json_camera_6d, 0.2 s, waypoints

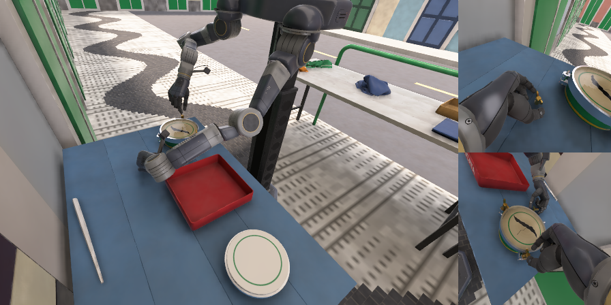R -216 -200 964, -6 77 64, -35 58 -74, 6, tips 15 31 124, 15 62 125, 7 43 74, -10 40 66, -22 39 60. L -285 24 827, 12 8 99, 97 19 -13, 23, tips 16 -21 125, 15 -76 125, 6 -43 73, -10 -40 64, -21 -39 58. Base. Camera 577, 7 -77 -64
{"right": {"position": [-0.216, -0.200, 0.964], "rotation": [0.935, 0.268, -0.231, -0.348, 0.580, -0.737], "gripper": 0.006, "thumb": [0.015, 0.031, 0.124], "index": [0.015, 0.062, 0.125], "middle": [0.007, 0.043, 0.074], "ring": [-0.010, 0.040, 0.066], "little": [-0.022, 0.039, 0.060]}, "left": {"position": [-0.285, 0.024, 0.827], "rotation": [0.201, -0.978, 0.055, 0.972, 0.192, -0.133], "gripper": 0.023, "thumb": [0.016, -0.021, 0.125], "index": [0.015, -0.076, 0.125], "middle": [0.006, -0.043, 0.073], "ring": [-0.010, -0.040, 0.064], "little": [-0.021, -0.039, 0.058]}, "base": [0.000, 0.000, 0.000]}

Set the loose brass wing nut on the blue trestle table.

{"right": {"position": [-0.217, -0.200, 0.964], "rotation": [0.935, 0.268, -0.231, -0.348, 0.579, -0.737], "gripper": 0.006, "thumb": [0.014, 0.031, 0.124], "index": [0.015, 0.062, 0.125], "middle": [0.007, 0.043, 0.074], "ring": [-0.010, 0.040, 0.066], "little": [-0.021, 0.039, 0.060]}, "left": {"position": [-0.286, 0.025, 0.826], "rotation": [0.201, -0.978, 0.056, 0.972, 0.192, -0.134], "gripper": 0.022, "thumb": [0.015, -0.023, 0.124], "index": [0.015, -0.076, 0.125], "middle": [0.006, -0.044, 0.073], "ring": [-0.010, -0.041, 0.065], "little": [-0.021, -0.039, 0.058]}, "base": [0.000, 0.000, 0.000]}
